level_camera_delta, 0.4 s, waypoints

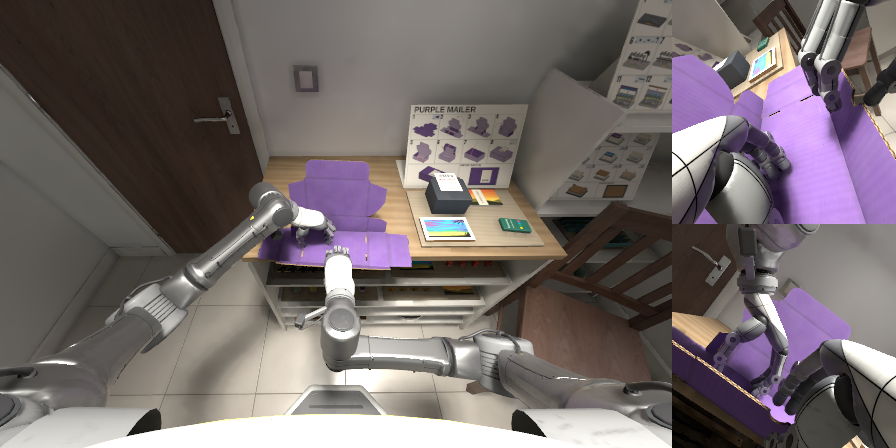R -6 600 348, 0 82 57, 1 -57 82, 27, tips 15 29 134, 25 72 135, 6 72 135, -12 73 131. L -64 633 455, 1 100 0, -96 1 -27, 59, tips 12 -13 134, 25 -88 135, 6 -88 135, -11 -89 131. Base. Head 0 50. Camera 1471, 0 77 64, 100 0 0

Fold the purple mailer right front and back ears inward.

R539486453499500499501t500500500i500500500m500500500r500500500 L498510500500500498499t500498500m500498501r500500500 B500500500 E501500
